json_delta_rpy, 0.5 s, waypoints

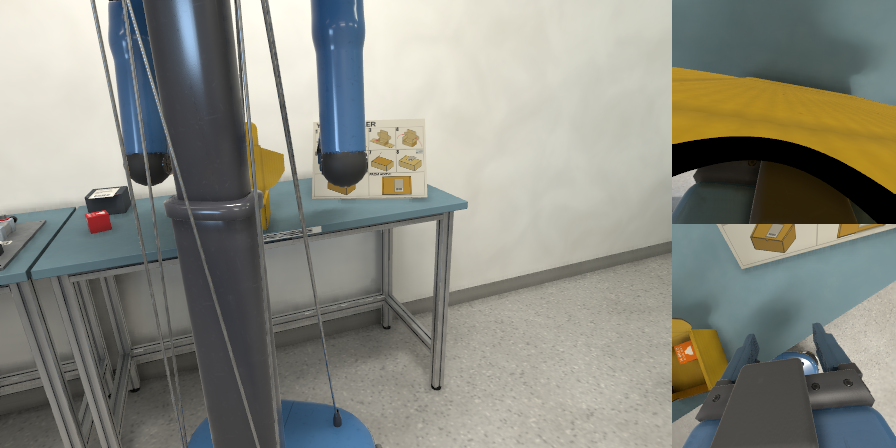R 417 -141 1022, 49 10 -87, 9 -99 -6, 78. L 371 245 968, 25 7 -97, 25 -97 0, 54. Base. Camera -841 -373 1302, 92 18 -34, 17 -98 -4

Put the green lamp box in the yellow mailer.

{"right": {"position": {"x": 0.2, "y": 1.0, "z": 0.2}, "rotation": {"roll": -0.4, "pitch": 0.4, "yaw": -0.1}}, "left": {"position": {"x": 0.2, "y": 0.7, "z": -63.3}, "rotation": {"roll": 0.0, "pitch": -0.1, "yaw": 0.0}, "grip": 0.48}, "base": {"forward": -0.2, "left": 0.3, "turn_left": 0.0}}
